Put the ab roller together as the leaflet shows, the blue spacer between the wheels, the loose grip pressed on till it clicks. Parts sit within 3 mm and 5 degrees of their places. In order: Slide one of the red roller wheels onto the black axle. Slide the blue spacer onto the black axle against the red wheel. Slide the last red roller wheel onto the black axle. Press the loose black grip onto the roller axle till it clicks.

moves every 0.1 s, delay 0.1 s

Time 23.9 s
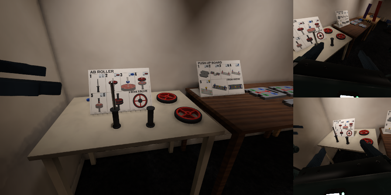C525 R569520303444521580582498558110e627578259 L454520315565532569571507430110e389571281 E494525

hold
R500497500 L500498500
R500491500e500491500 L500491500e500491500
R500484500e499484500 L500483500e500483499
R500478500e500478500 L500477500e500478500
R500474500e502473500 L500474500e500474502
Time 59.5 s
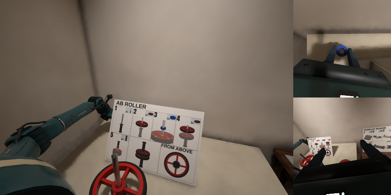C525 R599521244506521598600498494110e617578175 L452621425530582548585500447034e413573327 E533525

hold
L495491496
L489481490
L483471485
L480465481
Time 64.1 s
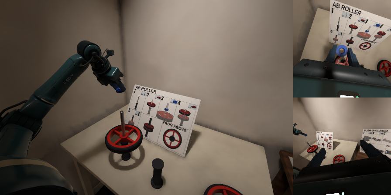C525 R599521244506521598600498494110e615578175 L469557394530582549585500447034e409560331 E533525

B489463526
B489463526
B489464525
B489466524
B490468523
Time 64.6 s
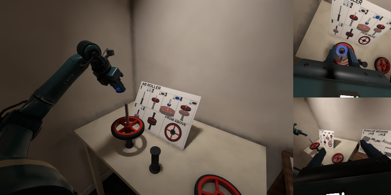C525 R599521244506521598600498494110e615578175 L469557394530582549585500447034e409560330 E533525

B490470522
B491471520
B492473518
B493476517
B493479515
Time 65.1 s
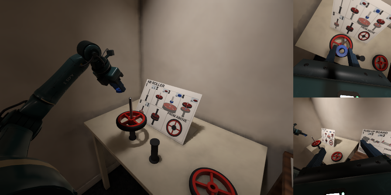C525 R599521244506521598600498494110e616578175 L469557394530582549585500447034e409560330 E533525

B494482513
B495484511
B496487509
B497490507
B498493505
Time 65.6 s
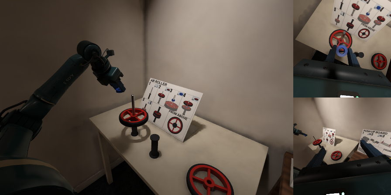C525 R599521244506521598600498494110e616578175 L469557394530582549585500447034e409560329 E533525

B498496503
hold
hold
hold
hold
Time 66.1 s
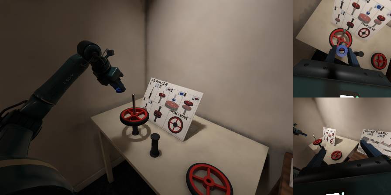C525 R599520244506521598600498494110e617578175 L469557394530582549585500447034e409560328 E533525

hold
L507500507
L515501515
L522504521
L523506522
L518509517501501500500
